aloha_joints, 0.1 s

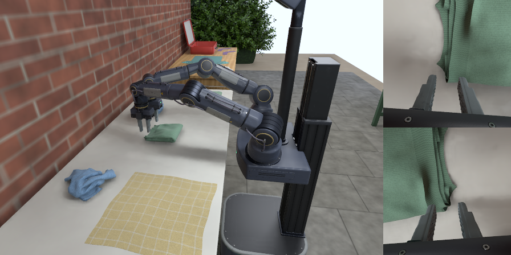R joints -10 66 11 39 -30 82 -63, 653 -82 860, -1 0 -100, 100 -10 -1, 32. L joints -14 71 13 32 -31 86 -72, 657 46 860, -2 0 -100, -99 10 2, 32. Torso joints 430. Base. Camera 196 1135 1457, 17 -87 -46, -98 -18 -3
[-0.239, 1.242, 0.222, 0.551, -0.542, 1.505, -1.265, 0.29, -0.182, 1.155, 0.199, 0.687, -0.526, 1.437, -1.093, 0.29, 0.430, 0.000, 0.000, 0.000]

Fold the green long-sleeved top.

[-0.230, 1.192, 0.241, 0.615, -0.552, 1.491, -1.388, 0.29, -0.189, 1.107, 0.181, 0.742, -0.503, 1.432, -0.947, 0.29, 0.430, 0.000, 0.000, 0.000]
